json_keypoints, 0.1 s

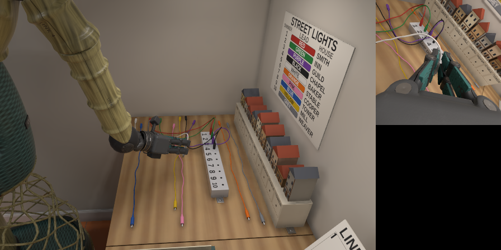R 708 -231 133, 85 20 -48, 36 -89 27, 9. Base. Camera 484 -938 718, 27 79 -55, 95 -32 1
{"arm": {"points": [606.1, -255.1, 190.5, 703.2, -217.6, 128.9, 713.8, -243.8, 136.7]}, "base": [0.0, 0.0, 0.000]}

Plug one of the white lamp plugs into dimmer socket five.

{"arm": {"points": [646.7, -221.2, 166.5, 760.6, -204.2, 131.4, 763.0, -224.1, 135.5]}}
